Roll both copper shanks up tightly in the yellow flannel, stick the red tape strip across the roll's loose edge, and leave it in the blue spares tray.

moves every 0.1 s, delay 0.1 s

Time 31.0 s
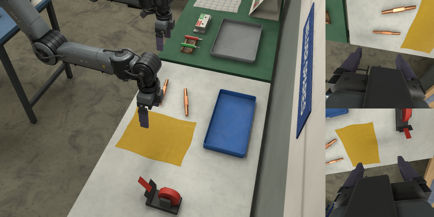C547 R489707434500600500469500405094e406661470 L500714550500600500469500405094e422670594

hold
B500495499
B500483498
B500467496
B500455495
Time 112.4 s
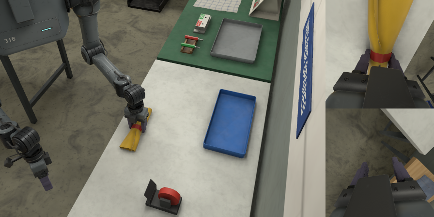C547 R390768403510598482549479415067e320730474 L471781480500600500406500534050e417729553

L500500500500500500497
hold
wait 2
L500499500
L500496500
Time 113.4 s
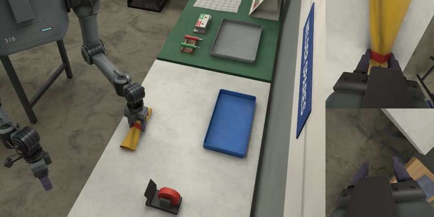C547 R390768403510598482549479415067e320730474 L471780480500600500406500534048e417729553

L501503499
L500504500500500500497
L500505500
L500505501500500500497
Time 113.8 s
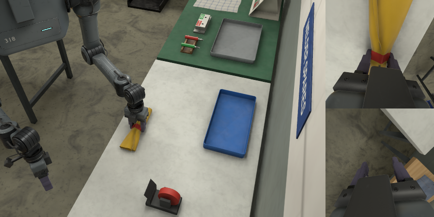C547 R390768403510598482549479415067e320730474 L471781480500600500406500534045e417729552

hold
L499503501
hold
L499503501500500500490
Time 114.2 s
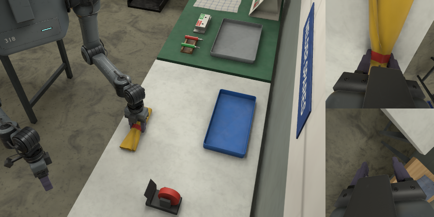C547 R390768403510598482549479415067e320730474 L471781480500600500406500534045e417729553

L499503501500500500490
L499503501501500501490
hold
hold
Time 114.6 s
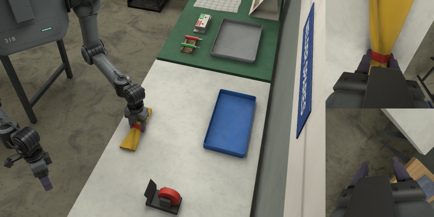C547 R390768403510598482549479415067e320730474 L471781480500600500406500534044e417729552

L499503501500500500500
hold
hold
L500499501
L501494501500500499500
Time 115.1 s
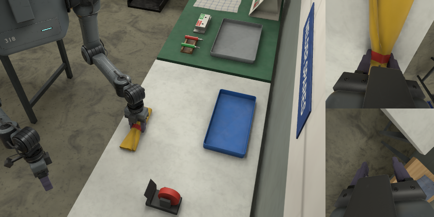C547 R390768403510598482549479415067e320730474 L471781480500600500406500534044e417729553

L506486500499500497500
L513477500498500496500
L524473501498500494500
L533471502497500492500
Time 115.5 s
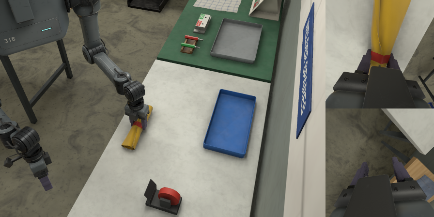C547 R390768403510598482549479415067e320730474 L474776480504600498406504534044e419729554

L541477504498500494500
L546486505499500496500
L550493504
L552495504500499499500
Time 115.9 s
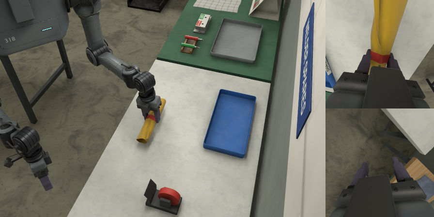C547 R390768403510598482549479415067e320730474 L491767482512599495407513533044e424729550

L552496504
L553496504
L553496505500499500500
L553495505
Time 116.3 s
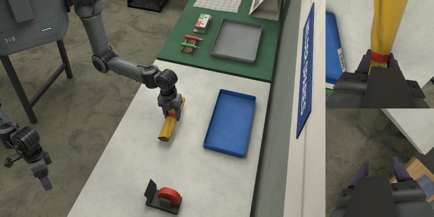C547 R390768403510598482549479415067e320730474 L514767484513599495406514533044e434729538

L553495504500499499500
L552495504
L551496505
L549497505
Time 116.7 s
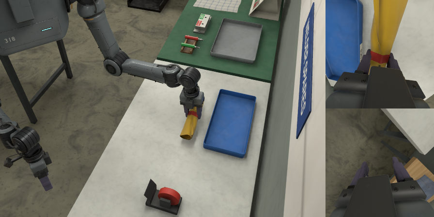C547 R390768403510598482549479415067e320730474 L540766487513599495406514531044e454723528

L547498505
L545499504
L543500504
L540500504
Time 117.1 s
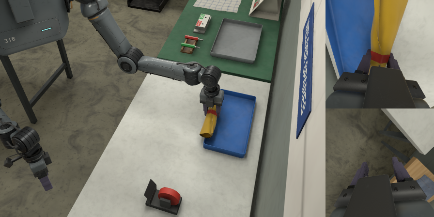C547 R390768403510598482549479415067e320730474 L558766489513599495406514531044e467717525

L531499504
L521498503
L510498501
L503497500500499500500
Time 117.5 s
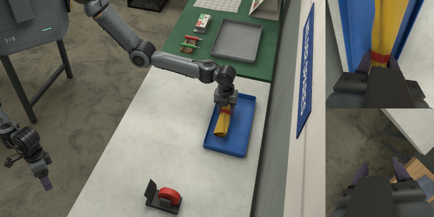C547 R390768403510598482549479415067e320730474 L572767491513599495406514531044e480707523

hold
hold
hold
L501503499
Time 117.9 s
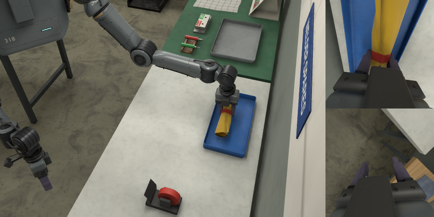C547 R390768403510598482549479415067e320730474 L572767491513599495406514530044e480707523

L502509499
L503516499
L504519499
L503518499
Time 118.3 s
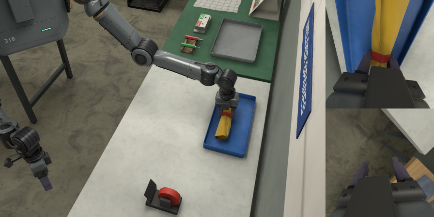C547 R390768403510598482549479415067e320730474 L573775490513599495406514530044e482705522

L502514499
L501508500
L501505500500500500510
L502502500500500500509
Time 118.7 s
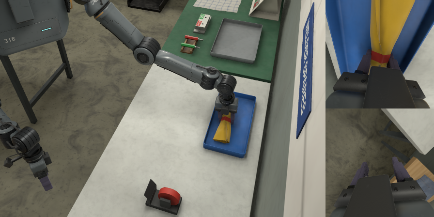C547 R390768403510598482549479415067e320730474 L573780490513599495406514530044e483703522

hold
hold
hold
hold
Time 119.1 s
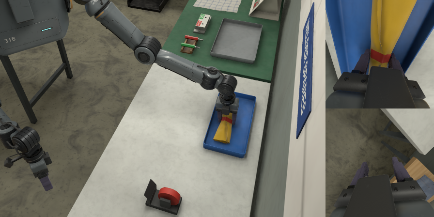C547 R390768403510598482549479415067e320730474 L574780490513599495406514530053e484703522

L499501500500500500509
hold
hold
hold
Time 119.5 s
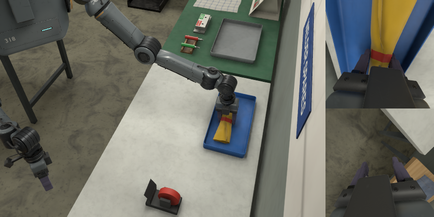C547 R390768403510598482549479415067e320730474 L574779490513599495406514530062e484703522

hold
hold
L498496500
L497490501
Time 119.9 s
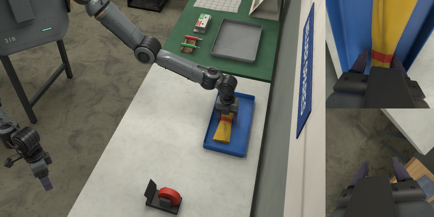C547 R390768403510598482549479415067e320730474 L574779490513599496406513530062e484703522

L496480502500500499500
L494473503
L488469504500500498500
L481468506499500497500
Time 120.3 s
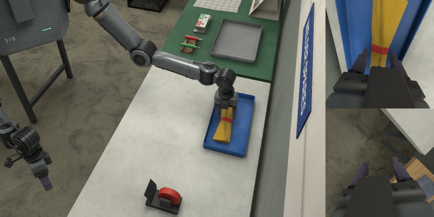C547 R390768403510598482549479415067e320730474 L571769491514599495406515530062e479707523

L471473508499500497500
L465479509499500497500
L462484509499500497500
L463488509499500497500
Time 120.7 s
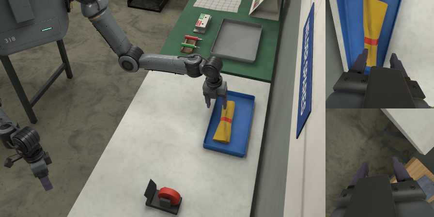C547 R390768403510598482549479415067e320730474 L556757495521598494407522530062e461721528

L472492507499500498500
L482495505499500499500
L492497502
L497499500
